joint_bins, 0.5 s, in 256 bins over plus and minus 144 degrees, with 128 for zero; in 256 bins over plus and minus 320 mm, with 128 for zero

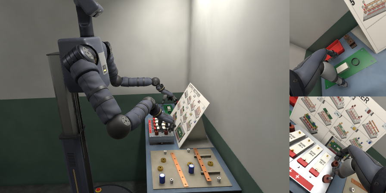R joints 35 31 -74 109 10 -67 68, 453 -34 922, -1 10 -99, 98 21 1, 27, tips 15 25 124, 24 67 125, 6 68 125, -10 42 58, -22 40 52. L joints 2 39 -2 88 38 -52 2, 515 433 898, 0 0 -100, -100 -3 0, 94, tips 15 8 124, 24 -101 125, 6 -101 125, -10 -40 66, -22 -39 60. Torso joints 867. Base. Camera 369 -1039 1475, -3 95 -32, 100 2 -4

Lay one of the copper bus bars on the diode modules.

131 135 131 129 134 130 125 77 128 128 128 128 128 128 128 128 128 128 128 129 128 129 130 128 128 128 128 128 128 128 250 128 128 128 128 128 128 128 128 128 128 128 128 128 128 128 128 128 128 128
